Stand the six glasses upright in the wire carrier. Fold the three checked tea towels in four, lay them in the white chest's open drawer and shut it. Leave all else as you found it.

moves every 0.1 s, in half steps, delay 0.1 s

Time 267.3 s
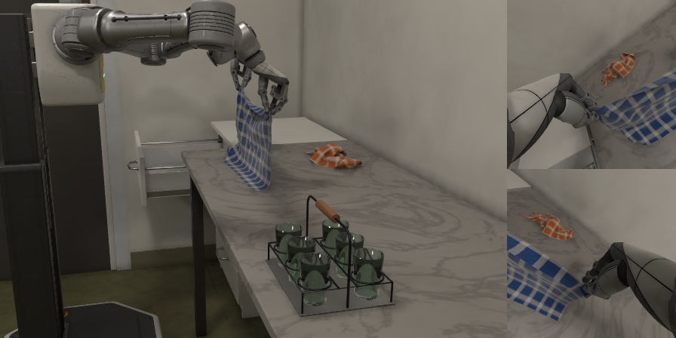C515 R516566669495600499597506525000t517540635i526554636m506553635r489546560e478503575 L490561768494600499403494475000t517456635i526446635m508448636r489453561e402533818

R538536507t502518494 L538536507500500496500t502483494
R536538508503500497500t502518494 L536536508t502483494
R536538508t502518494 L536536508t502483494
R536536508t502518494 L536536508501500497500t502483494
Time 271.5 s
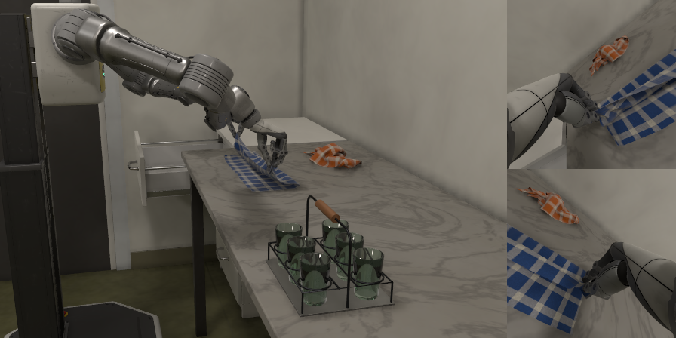C515 R516607666507600502597493524000t517540635i526554636m506553635r489546560e473534574 L485605764508600502403508475000t517457635i526447635m508448636r489453561e387559812

R478524494501500497500t502518494e492518497 L475526493501500497500t502483494
R482518495501500497500t502518494 L481518495501500497500t502483494
Rt502518494 L488510497t502483494
Rt502518494 Lt502483494
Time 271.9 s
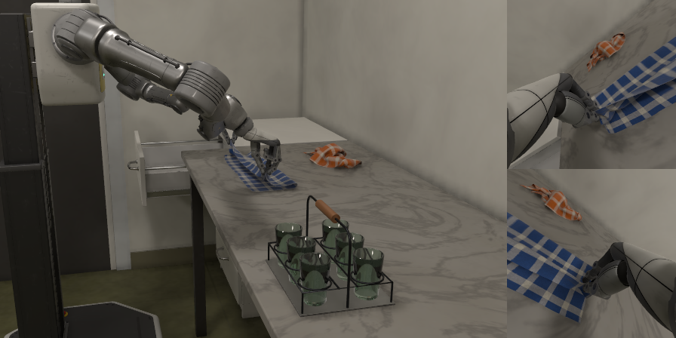C515 R512612665509600502596490524000t517540635i526554636m506553635r489546560e471538573 L481611763510599503404510475000t517457635i526447635m508448636r489453561e382563811

Rt502518494 Lt502483494
Rt502518494 Lt502483494
Rt502518494 Lt502483494
Rt502518494 Lt502483494
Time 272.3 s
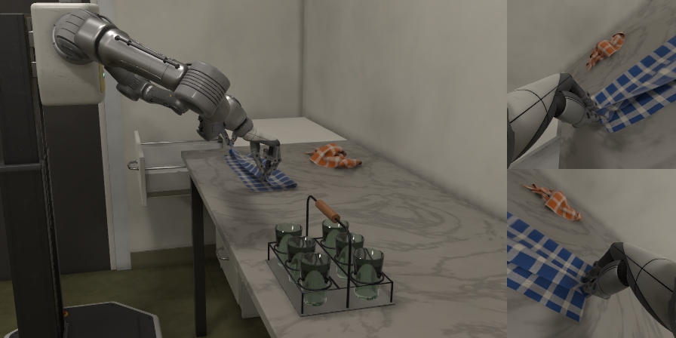C515 R512612665509600502596491524000t517540635i526554636m506553635r489546560e471538573 L481611763510599503404510475000t517457635i526447635m508448636r489453561e381564811

Rt502518494 L500496500t502483494
R505490502t502518494 L508488503498500501500t502483494
R515480504499500503500t502518494 L520476506499500503500t502483494
R527472506500500504500t502518494 L534466509500500504500t502483494
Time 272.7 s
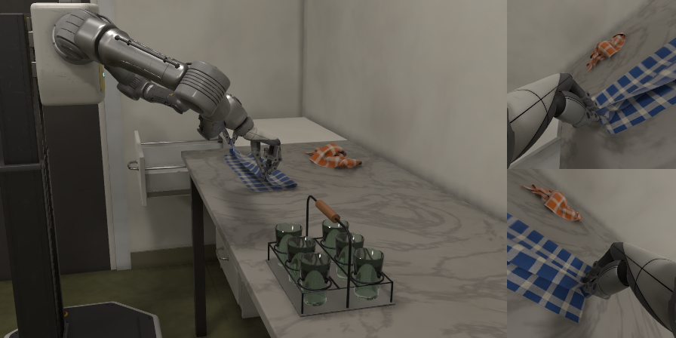C515 R513611665509600502597491524000t517540635i526554636m506553635r489546560e471538573 L482609763509600502404509475000t517457635i526447635m508448636r489453561e382563811

R534470507501500506500t502518494 L543460509499500507500t502483494
R536470508500500504500t502518494 L549458512t502483494
R537470510499500503500t502518494 L549462513499500503500t502483494
R538472512499500503500t502518494e519474522 L551466513499500503500t502483494
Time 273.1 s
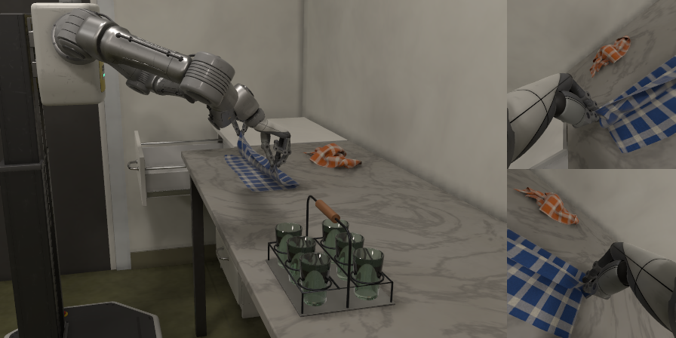C515 R519606667505600502597494524000t517540635i526554636m506553635r489546560e474533575 L490603765506600501403506475000t517457635i526447635m508448636r489453561e391558811

R540476511499500503500t502518494e519474522 L553468512t502483494
R542480510499500503500t502518494 L556474513501500502500t502483494
R543484509499500503500t502518494 L557480515501500502500t502483494e549478487
R545486509t502518494 L558484514499500503500t502483494
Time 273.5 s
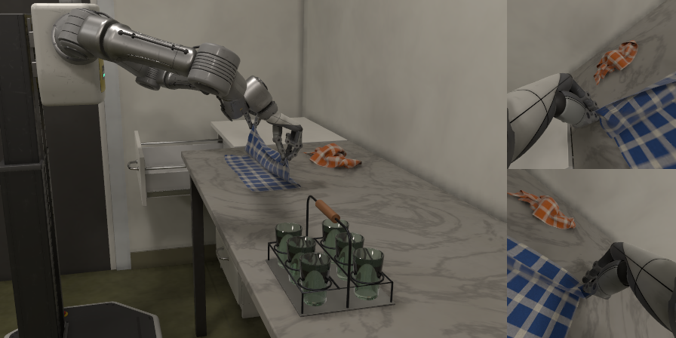C515 R529601670503600501597497524000t517540635i526554636m506553635r489546560e478528579 L503596769503600501403503475000t517457635i526447635m508448636r489453561e400554810

R543488509501500502500t502518494 L558490514t502483494
R539494509499500503500t502518494 L554494514500500500500t502483494
R536496508t502518494 L547496512501500502500t502483494
R529496507500500500500t502518494 L538498507t502483494
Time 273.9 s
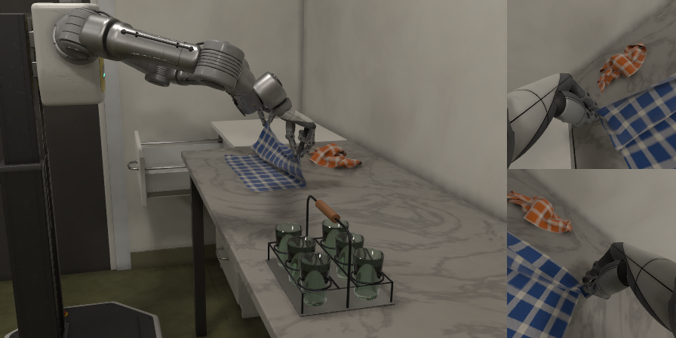C515 R539600672500600500597500525000t517540635i526554636m506553635r489546560e480526584 L516595772501600500403501475000t517457635i526447635m508448636r489453561e409550807

R521498504t502518494 L529498507500500500500t502483494
R510498502500500500500t502518494 L512500503t502483494
Rt502518494 Lt502483494
Rt502518494 Lt502483494
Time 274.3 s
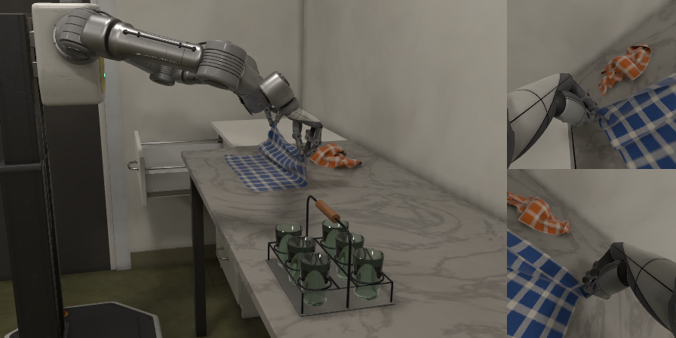C515 R543600673500600500597500525000t517540635i526554636m506553635r489546560e481525587 L521595773500600500403500475000t517457635i526447635m508448636r489453561e414549804

Rt502518494 Lt502483494
Rt502518494 Lt502483494
Rt502518494 Lt502483494
Rt502518494 Lt502483494
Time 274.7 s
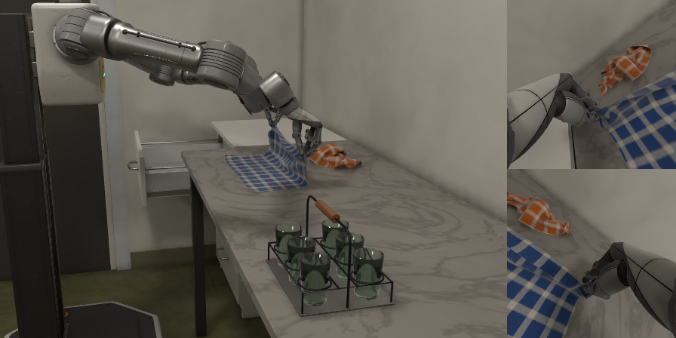C515 R543599673500600500597500525000t517540635i526554636m506553635r489546560e481525588 L521595773500600500403500475000t517457635i526447635m508448636r489453561e414549804

Rt502518494 Lt502483494
Rt502518494 Lt502483494
Rt502518494 Lt502483494
Rt502518494 Lt502483494
R495498498t502518494 L495498498t502483494
R485498496t502518494e498498496 L484498494t502483494
R474500491t502518494e495500489 L470496491t502483494
R464502487501500497500t502518494e492504482 L456498489501500497500t502483494
